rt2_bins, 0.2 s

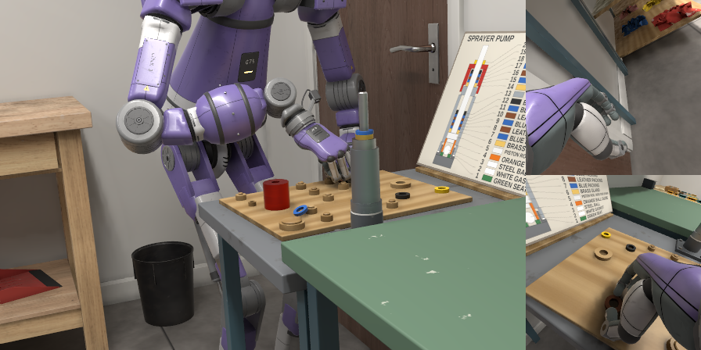R 375 -22 780, 4 34 -94, 99 -11 0, 11, tips 17 28 107, 17 64 108, 6 43 71, -10 40 63. L 197 276 435, 0 0 -100, -100 1 0, 34, tips 15 -22 124, 21 -72 125, 4 -71 126, -12 -72 122. Base. Camera 1365 -990 1121, -78 59 -22, 62 78 -7

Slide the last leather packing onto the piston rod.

0 134 124 144 128 128 128 255 128 126 129 128 129 128 128 128 126 128 128 127 128 128 128 128 128 128 164 128 128 128 128 128 128 128 128 128 128 128 128 128 128 128
